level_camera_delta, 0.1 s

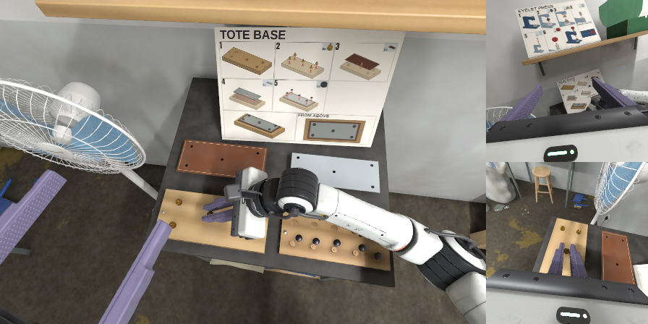R -125 605 154, -70 71 5, 7 0 100, 15. L -170 267 76, 39 7 92, 92 7 -39, 128. Base. Camera 691, -7 90 42, 100 8 0

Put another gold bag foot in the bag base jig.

R495520501500500501485 L500500500500500500500 B500500500
